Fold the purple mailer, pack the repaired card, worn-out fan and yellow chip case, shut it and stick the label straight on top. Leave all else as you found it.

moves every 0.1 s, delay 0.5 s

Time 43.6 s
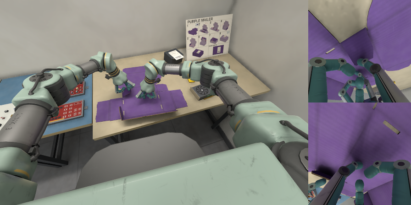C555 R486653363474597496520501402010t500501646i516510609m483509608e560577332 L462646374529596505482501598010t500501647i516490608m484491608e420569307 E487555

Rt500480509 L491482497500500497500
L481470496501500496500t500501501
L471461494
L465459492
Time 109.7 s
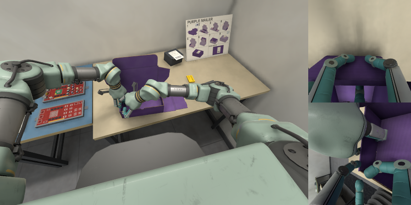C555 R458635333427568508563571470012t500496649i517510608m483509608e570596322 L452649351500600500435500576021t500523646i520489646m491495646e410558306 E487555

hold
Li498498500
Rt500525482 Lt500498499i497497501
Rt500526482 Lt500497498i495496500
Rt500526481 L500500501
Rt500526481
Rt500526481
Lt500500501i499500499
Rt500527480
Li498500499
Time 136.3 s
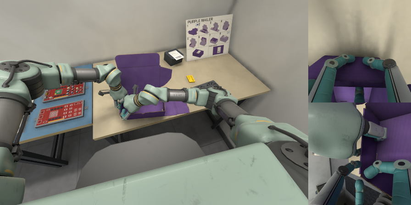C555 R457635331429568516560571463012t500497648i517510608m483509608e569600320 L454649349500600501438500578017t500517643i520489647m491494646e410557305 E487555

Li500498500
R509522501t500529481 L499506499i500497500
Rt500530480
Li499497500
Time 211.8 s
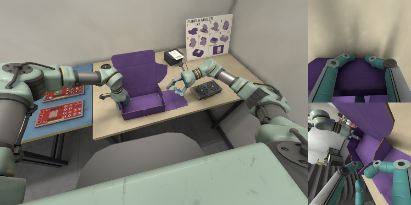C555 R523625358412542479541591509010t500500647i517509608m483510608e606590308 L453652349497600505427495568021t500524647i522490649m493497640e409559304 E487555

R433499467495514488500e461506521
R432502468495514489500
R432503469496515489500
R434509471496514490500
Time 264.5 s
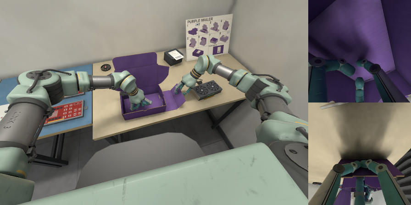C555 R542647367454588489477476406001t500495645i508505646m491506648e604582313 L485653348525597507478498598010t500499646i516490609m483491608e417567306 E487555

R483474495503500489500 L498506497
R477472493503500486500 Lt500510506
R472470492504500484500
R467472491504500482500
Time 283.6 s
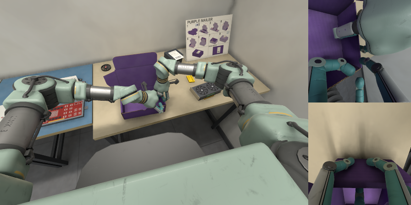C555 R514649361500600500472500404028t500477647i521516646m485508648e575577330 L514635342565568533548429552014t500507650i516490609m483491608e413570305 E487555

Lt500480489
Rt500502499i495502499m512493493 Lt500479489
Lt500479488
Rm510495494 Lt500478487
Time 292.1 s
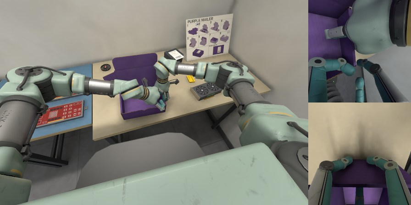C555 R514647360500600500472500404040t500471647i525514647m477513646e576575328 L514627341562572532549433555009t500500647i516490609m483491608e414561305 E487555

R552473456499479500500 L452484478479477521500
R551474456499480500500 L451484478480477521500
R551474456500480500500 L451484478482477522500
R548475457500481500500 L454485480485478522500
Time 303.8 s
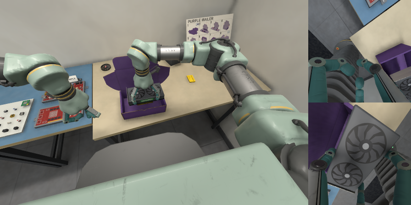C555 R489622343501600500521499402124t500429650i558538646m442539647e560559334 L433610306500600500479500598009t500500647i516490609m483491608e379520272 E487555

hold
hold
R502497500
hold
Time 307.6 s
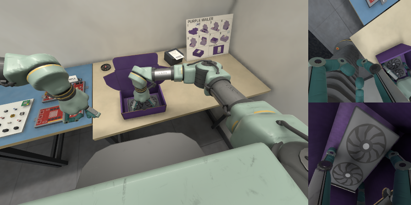C555 R486648345500600501521501402131t500427652i560541648m439542648e555577331 L433610306500600500479500598009t500500647i516490609m483491608e378521273 E487555

Rt500497497i500499500m500499500
Rt500501500m498498500
Ri502498500m497497500
Ri502499500
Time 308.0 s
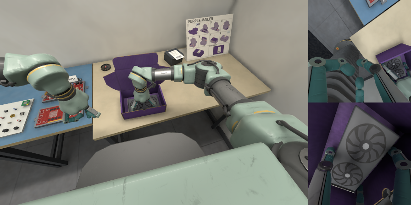C555 R486649344500600500521500402141t500423650i568541646m432543646e555577331 L433610306500600500479500598009t500500647i516490609m483491608e378521273 E487555

R501497499m498498500
R502495497m498498500
R502487497t500499500m497497501
R502477497m498497501
R501464497m500499500
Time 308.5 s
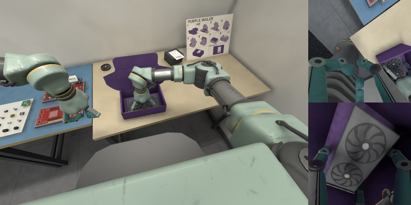C555 R486649344500600500521500402142t500419647i566540646m434541646e554578331 L433610306500600500479500598009t500500647i516490609m483491608e378521273 E487555

R501454495m502501500
R502448493t500500499
R503446492
R502454492
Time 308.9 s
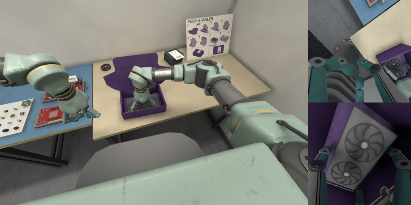C555 R486647344500600500521500402142t500418647i568540646m431538647e555577331 L433610306500600500479500598009t500500647i516490609m483491608e378521273 E487555

R502471495
hold
hold
hold
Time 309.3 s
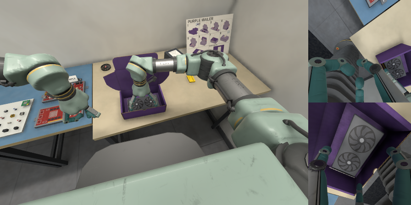C555 R487633342500600500521500402142t500418647i568540646m432539647e556569333 L433610306500600500479500598009t500500647i516490609m483491608e378521273 E487555

R521495487 L500503489
R541490474 L499508480e488515495
R558487464 L497512471
R563486460 L498513469500500500500
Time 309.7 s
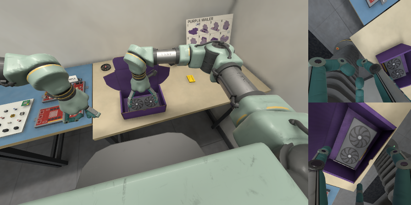C555 R487623341500600500521500402142t500418646i568540646m432539647e557561335 L433610306500600500479500598009t500500647i516490609m483491608e378521273 E487555

R563487460 L497514469e486520489
R560488462 L497514471e486523488
R542490473 L498509480
R523494485 L499505489
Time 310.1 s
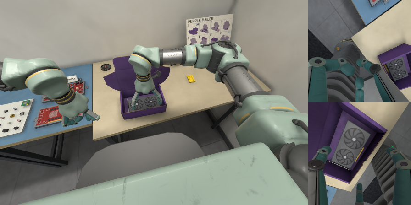C555 R494623336500600500521500402142t500418646i568540646m432539647e562561334 L432612302500600500479500598009t500500647i516490609m483491608e377522271 E487555

hold
R501499499
hold
hold
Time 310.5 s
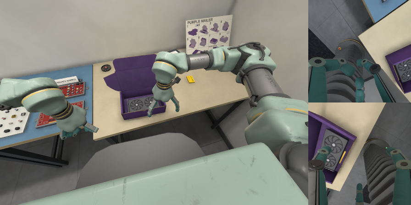C555 R514620324500600501521501402142t500418646i568540646m432539647e582560331 L430618293500600500479500598009t500500647i516490609m483491608e372530268 E487555

hold
hold
L502498498
hold
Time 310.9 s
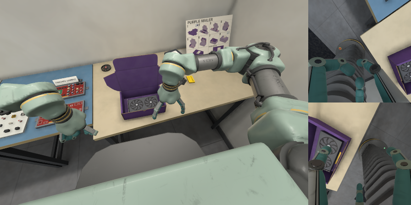C555 R518619322500600500521500402142t500418646i568540646m432539647e587559329 L430619291500600500479500598009t500500647i516490609m483491608e370533267 E487555

hold
hold
hold
L501499499 B506499494
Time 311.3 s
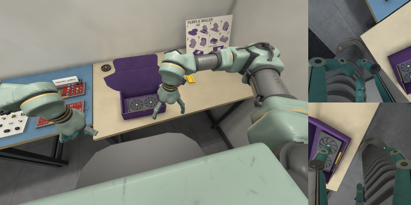C555 R517619321500600500521500402142t500418646i568540646m432539647e587559329 L430619291500600500479500598009t500500647i516490609m483491608e370533267 E487555

B517498485
B529496473
B539494465
B545492459
B547492458
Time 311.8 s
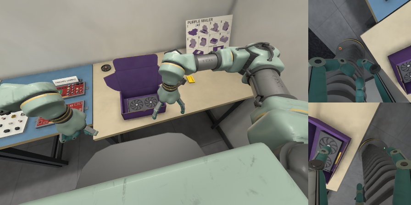C555 R517619322500600500521500402142t500418646i568540646m432539647e587559329 L431619291500600500479500598009t500500647i516490609m483491608e371532267 E487555

B545492459
B539494465
B529495473
B517497484
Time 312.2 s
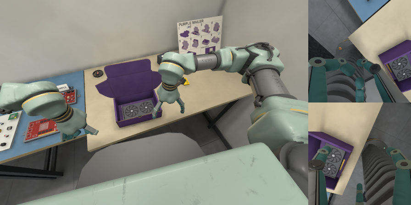C555 R517619323500600500521500402142t500418646i568540646m432539647e586560330 L431619292500600500479500598009t500500647i516490609m483491608e371533265 E487555

hold
hold
hold
hold
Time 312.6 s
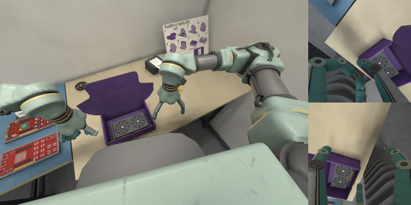C556 R517619320500600500521500402142t500418646i568540646m432539647e586559326 L431619290500600500479500598009t500500647i516490609m483491608e370532262 E487555

hold
hold
hold
hold
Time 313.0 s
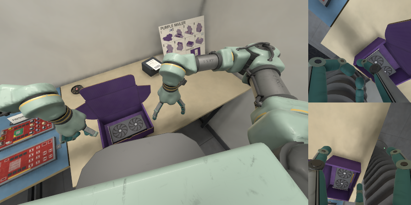C555 R518618321500600500521500402142t500418646i568540646m432539647e587559329 L431619290500600500479500598009t500500647i516490609m483491608e370532267 E487555

hold
hold
hold
hold
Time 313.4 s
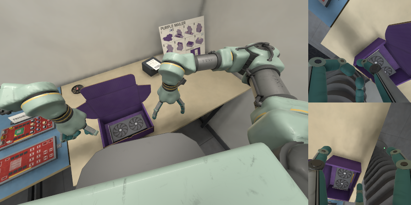C555 R517619322500600500521500402142t500418646i568540646m432539647e587559329 L431619291500600500479500598009t500500647i516490609m483491608e371532267 E487555

hold
E514498
E541494
E577489
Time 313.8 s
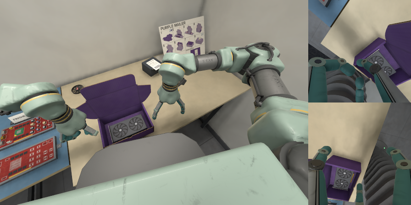C555 R517619321500600500521500402142t500418646i568540646m432539647e587559329 L431619291500600500479500598009t500500647i516490609m483491608e371532267 E487555

E607485
E624483
E623483
E604485
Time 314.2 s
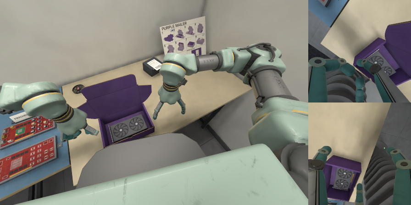C555 R520619321500600500518500402142t500418646i568540646m432539647e589559327 L432619293500600500481500598009t500500647i516490609m483491608e372533270 E489555

E570490
hold
hold
hold
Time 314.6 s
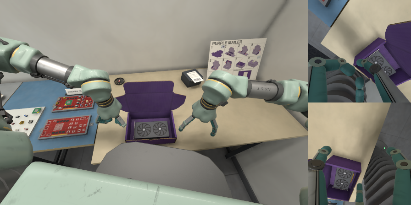C552 R556620305500600500476500403142t500418646i568540646m432539647e622561281 L464620315500600500524500597009t500500647i516490609m483491608e400534319 E513552

hold
hold
hold
L482502516503499499500e473510492
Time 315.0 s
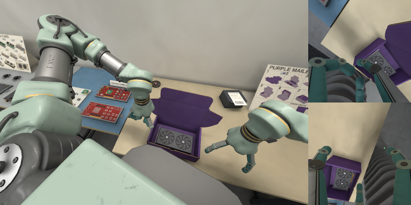C549 R576621285500600500449500414142t500418646i568540646m432539647e632562243 L492621321500600500551500586009t500500647i516490609m483491608e431535344 E530549

L465505534506497498500e445518482
L449508549508495498500e425527472
L445509554509495497500e428529466
L451510558510495497500e442527468
L464512563511495497500
L487513567511495497500
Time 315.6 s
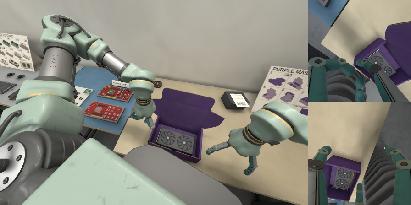C549 R576621284500600500448500415142t500418646i568540646m432539647e632562242 L492621322500600501552499585009t500500647i516490609m483491608e431535345 E531549

L508513569511495497500
L525514569510495497500
L532514568510495497500
L535514566510495497500e544506526
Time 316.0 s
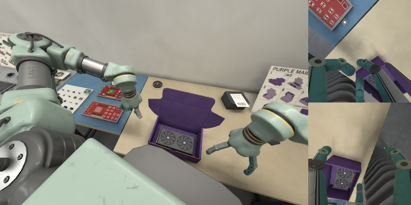C549 R577621284500600500448500415142t500418646i568540646m432539647e633562241 L476625340504599510547490588009t500500647i516490609m483491608e407544335 E531549

L536513566510495496500e547509525
L536513565509496496500e548511523
L537514565509496495500e552515521
L538514566509496495500
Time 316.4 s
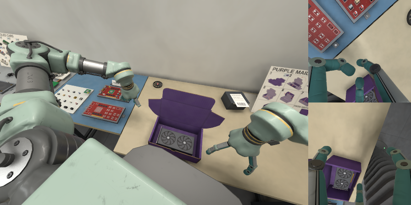C549 R577621284500600500448500415142t500418646i568540646m432539647e633562241 L475630364506597521541478588009t500500647i516490609m483491608e407548335 E531549

L538514566510495495500
L537513566510495495500
L536513564510496495500
L533512558509497496500
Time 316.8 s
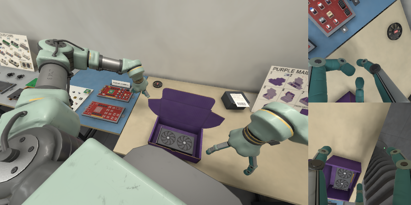C549 R576621284500600500448500415142t500418646i568540646m432539647e632562241 L486635386508595531535468588009t500500647i516490609m483491608e421551343 E531549

L531511552508497496500
L526509544507497496500
L518505528
hold
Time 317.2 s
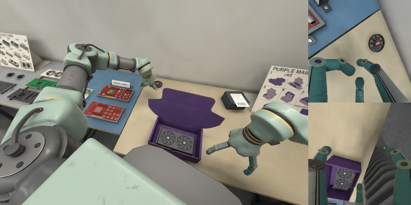C549 R576621284500600500448500415142t500418646i568540646m432539647e632562241 L498640409511591541529458586009t500500647i516490609m483491608e438557348 E531549

L504498502
hold
hold
L500500497
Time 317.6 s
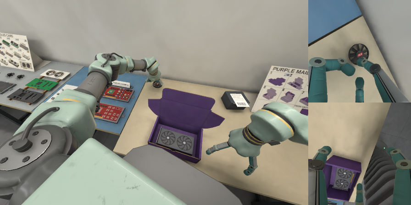C549 R576621284500600500448500415142t500418646i568540646m432539647e632562241 L508644428513586549524449583009t500500647i516490609m483491608e457567349 E531549

L501506498
L500513499
L500518499
L500519499
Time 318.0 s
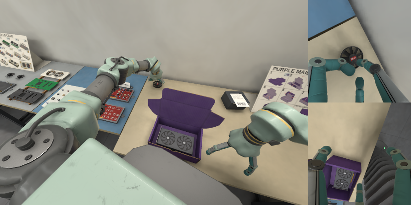C549 R576621284500600500448500415142t500418646i568540646m432539647e632562241 L510645432514585551523447582009t500500647i516490609m483491608e462569348 E531549

L500519498
L499517497
L498511491
L495505483
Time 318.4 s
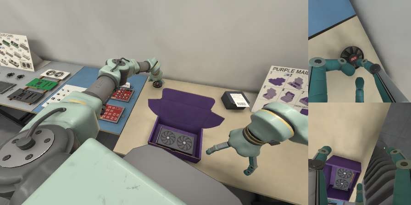C549 R576621284500600500448500415142t500418646i568540646m432539647e632562241 L510647432514585551523447582009t500500647i516490609m483491608e464571348 E531549

L493503473
L490503466
L489503461t500495498
L488503458t500494497
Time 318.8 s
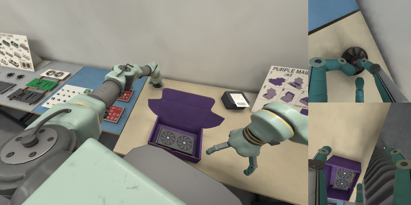C549 R576621284500600500448500415142t500418646i568540646m432539647e632562241 L511654433514585551523447582009t500500647i516490609m483491608e469577346 E531549

L488502457t500493496e470488501
L488503457t500492496
L489503459t500492496
L489503461t500493496
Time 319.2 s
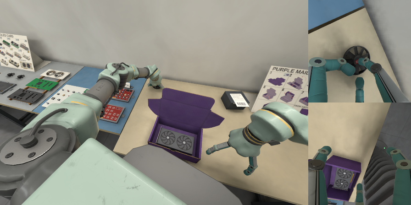C549 R576621284500600500448500415142t500418646i568540646m432539647e632562242 L509655428514584552523446581012t500504649i516490609m483491608e460574348 E531549

L490503465t500493496
L491503471
L493503480
L496502488
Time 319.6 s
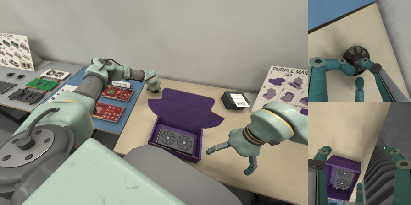C549 R576621284500600500448500415142t500418646i568540646m432539647e632562242 L506655415515584552522446581011t500502648i516490609m483491608e448569348 E531549

L497495493
L498485496
L498471497
L500460498t500502502e495475502
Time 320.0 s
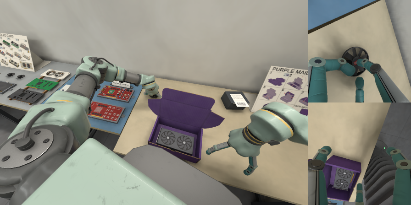C549 R576621284500600500448500415142t500418646i568540646m432539647e632562242 L503655404515584552522446581009t500500646i516490609m483491608e440568347 E531549

L500454498t500504503
L500455498t500504502
L500467499t500503501
hold
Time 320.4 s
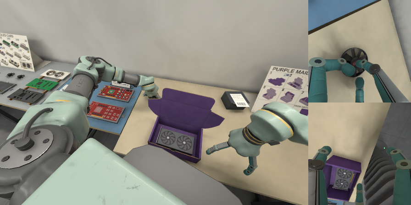C549 R576621284500600500448500415142t500418646i568540646m432539647e632562241 L502654402514585551523447582012t500496644i516490609m483491608e438567347 E531549

hold
L500498499
hold
hold
